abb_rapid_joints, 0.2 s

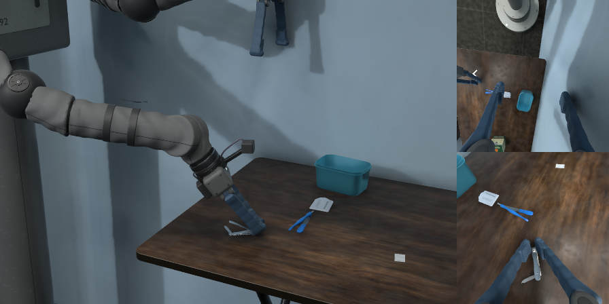R joints 57 -2 -60 38 -145 52 -22, 747 57 18, 47 36 -81, 66 -75 5, 10. L joints 82 -23 63 86 40 148 68, 571 369 325, 0 0 -100, -12 99 0, 124. Camera 1487 -1040 678, -56 75 -35, 80 59 0
T_ROB_R: MoveAbsJ [56.5,-2.3,-60.5,37.9,-145.1,51.5,-21.7], vmax, fine, tool0;
T_ROB_R: g_MoveTo 10.5;
T_ROB_L: MoveAbsJ [81.8,-23.5,63.2,86.2,39.6,148.1,67.7], vmax, fine, tool0;
T_ROB_L: g_MoveTo 124.0;

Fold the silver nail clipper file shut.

T_ROB_R: MoveAbsJ [56.8,-0.9,-61.1,41.2,-146.2,53.4,-20.1], vmax, fine, tool0;
T_ROB_R: g_MoveTo 0.0;
T_ROB_L: MoveAbsJ [83.5,-23.7,65.6,84.4,39.3,147.6,63.5], vmax, fine, tool0;
